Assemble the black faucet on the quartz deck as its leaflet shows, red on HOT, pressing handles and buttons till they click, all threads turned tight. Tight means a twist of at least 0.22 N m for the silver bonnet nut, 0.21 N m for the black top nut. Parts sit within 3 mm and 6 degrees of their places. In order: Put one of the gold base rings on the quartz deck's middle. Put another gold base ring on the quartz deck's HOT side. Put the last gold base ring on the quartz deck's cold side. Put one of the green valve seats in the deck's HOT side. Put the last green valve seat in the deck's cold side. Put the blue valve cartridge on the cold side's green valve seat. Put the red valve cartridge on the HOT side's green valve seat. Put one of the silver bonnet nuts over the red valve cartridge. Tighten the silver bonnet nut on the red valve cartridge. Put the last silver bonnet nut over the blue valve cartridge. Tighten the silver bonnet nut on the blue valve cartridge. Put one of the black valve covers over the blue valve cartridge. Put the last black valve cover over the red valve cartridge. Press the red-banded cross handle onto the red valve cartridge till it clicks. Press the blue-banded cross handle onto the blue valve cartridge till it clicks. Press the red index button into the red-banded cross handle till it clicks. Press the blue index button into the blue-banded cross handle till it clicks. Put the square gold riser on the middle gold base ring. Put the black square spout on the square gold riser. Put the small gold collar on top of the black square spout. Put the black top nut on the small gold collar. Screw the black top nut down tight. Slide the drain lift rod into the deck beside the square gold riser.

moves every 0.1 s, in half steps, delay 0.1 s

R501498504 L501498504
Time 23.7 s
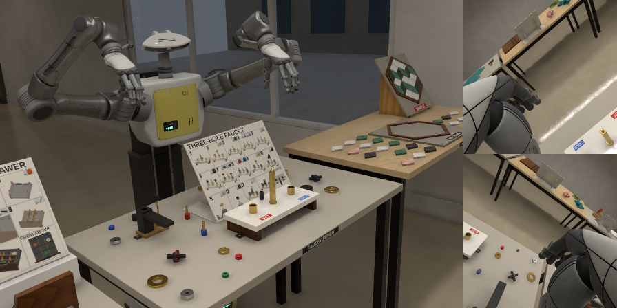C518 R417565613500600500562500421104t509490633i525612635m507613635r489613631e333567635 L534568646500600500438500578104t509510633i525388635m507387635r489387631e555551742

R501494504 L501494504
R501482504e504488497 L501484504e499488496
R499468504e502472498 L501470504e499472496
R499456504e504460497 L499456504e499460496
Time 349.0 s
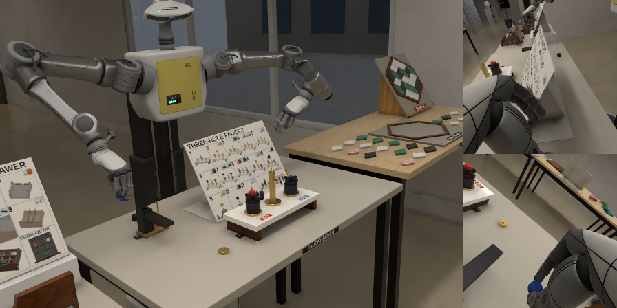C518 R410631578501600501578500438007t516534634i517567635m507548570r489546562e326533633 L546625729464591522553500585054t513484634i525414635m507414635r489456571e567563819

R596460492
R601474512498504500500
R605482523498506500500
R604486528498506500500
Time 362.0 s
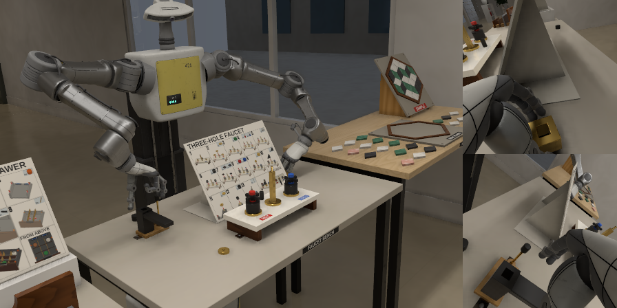C518 R422644597500600500571500571104t509490633i525613635m507612635r489543571e349540614 L545673725465591523554500584054t513484634i525414635m507414635r489456571e565593809

Rt501508501i500492501m500491501 Lt501495500i500505500m500505500
Rt502511500i500489500m500488500 Lt501495500
Rt502511500i500490500m500489500 Lt501496500i500505500m500505500
Rt502510500i500490500m500489500 Lt501496500i500505500m500505500
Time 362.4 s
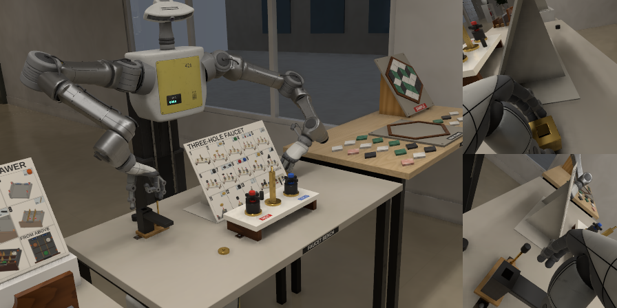C518 R422644597500600500571500571086t510500634i525602635m506602635r489543571e349540614 L545673725465591523554500584045t514480634i525419635m507419635r489456571e565593809

Rt502510500i500490500m500489500 Lt501496500i500505500m500505500
Rt502510500i500489500m500489500 Lt501496500i500505500m500505500
Rt502511500i500489500m500495500 Lt500501500i500505500m500505500
Rt501504500i500495500m500495500 Lt500496499i500502499m500502499
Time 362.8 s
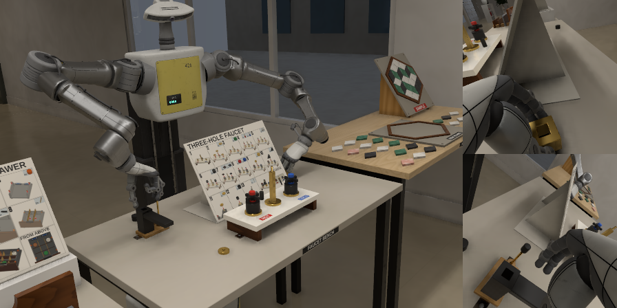C518 R422644597500600500571500571060t512512634i525589635m506588636r489543571e349540614 L545673725465591523554500584037t514477634i525424636m507423636r489456571e565593809

Rt500503500i500496500m500496500 Lt501488498i500504499m500504499r500500497
Ri500499500m500498500 Lt502480496i499505499m500505498
Rt500499500 Lt501482496i499507498m500507497r500500497
Rt500502500m500499500 L498494502t501482496i499510498m499509497r500500497
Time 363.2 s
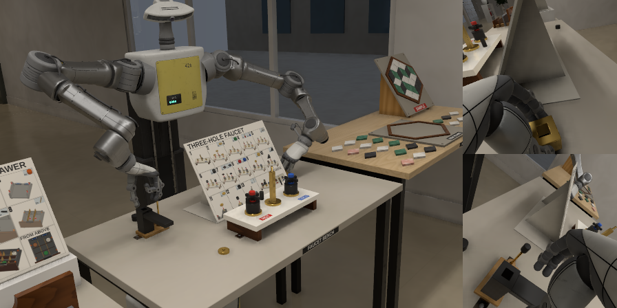C518 R422644597500600500571500571052t513516634i525584636m506585636r489543571e349540614 L545673725465591523554500584035t514475634i525424636m507424635r489456569e565593809

Rt500506500i500497500m500496499r500500499 L498478502t501483496r500500497
Rt500500501i500499500m500499500r500500499 L500462502t501483496r500500497
Rt500500501r501500500 L500452502t501483496r500499497
Rt500498500r500500501 L498440500t501483496r500499497
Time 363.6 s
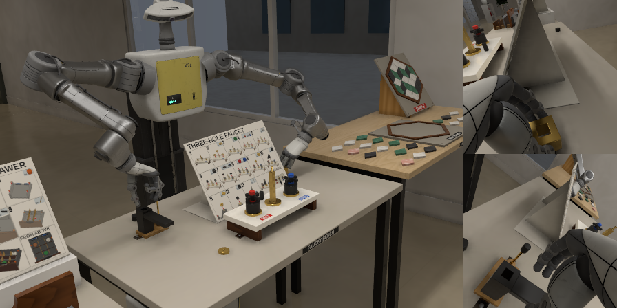C518 R422644597500600500571500571048t513518634i525583636m506583635r489543571e349540614 L545668725465591523554500584035t514476634i525425635m507424635r489456565e565591810

L498420500t501482496r500499497
L498404500t501482496i499509498r500499497
L498396502t501482496
L500392500t501482496r500499499
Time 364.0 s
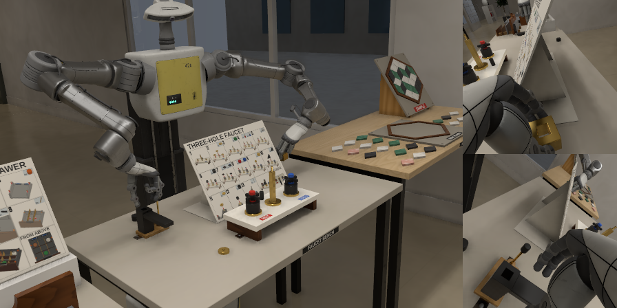C518 R422644597500600500571500571050t513518634i525583636m506584636r489543572e349540614 L545650725465591522554500584035t514476634i525425635m506424635r489455561e567581813

L500392498500498502500t501482496r500499499
L498394488500494502500t501482496
L495406466500486502500t501482496
L491422445500478502500t501482496
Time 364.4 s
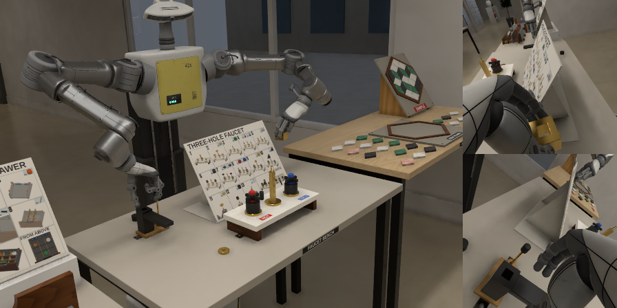C518 R422644597500600500571500571050t513518634i525583636m506584636r489543572e349540614 L545627723464591521550500586035t514476634i525425635m506424635r489454560e568568816

L490454427500470502500t501482496
L490480414500464500500t501482496
L490492413498462500500t501482496
L488496413498462500500t501482496
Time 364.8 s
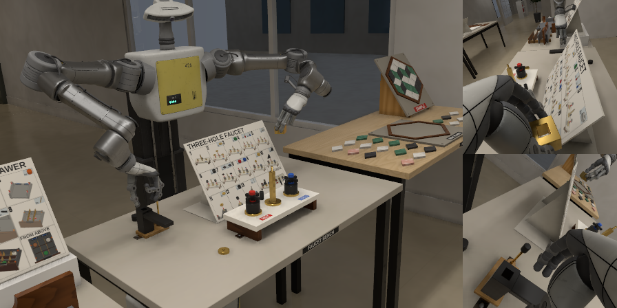C518 R422644597500600500571500571050t513518634i525583636m506584636r489543572e349540614 L543619706460591513529499596035t514476634i525425635m506424635r489454560e571566809

L486500415498462498500t501482496
L487500419498466498500t501482496e517474443
Re506500497 L488498437498474500500t501482496e516420439
L493498455498480498500t501482496e511390443
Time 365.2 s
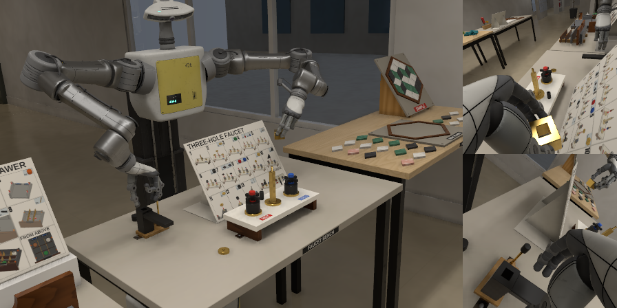C518 R422644597500600500571500571050t513518634i525583636m506584636r489543572e349540614 L539619687457590502504499600035t514476634i525425635m506424635r489454560e575564797

L496498464498480498500t500482496e503396445
L496498466498482498500t500482496e496410438
L494500452500478498500t500482496e490406416
L491498435500470498500t500482496e482398389
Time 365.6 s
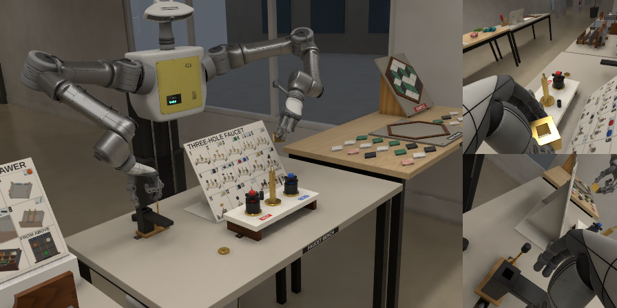C518 R421644597500600500571500571050t513518634i525583636m506584636r489543572e349540614 L538619677457590496490500599035t514476634i525425635m506424635r489454560e575542784

L491498422500466498500t500482496
L490500416500462498500t500482496
R498498502 L490500414499462496500t500482496
L488498415499462496500t500482496
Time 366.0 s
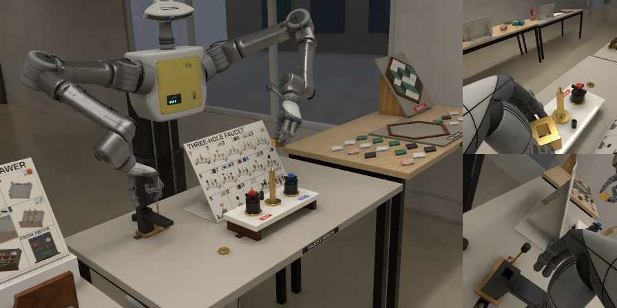C518 R422644597500600500571500571050t513518634i525583636m506584636r489543572e349539614 L536618659459590485465499594035t514476634i525425635m506424635r489454560e570523760

L488498417499462496500t500482496e447468387
L489500419499462496500t500482496e451486401
L488504429499468496500t500482496e460500417
L489504445500476498500t500482496m500508498e471508436
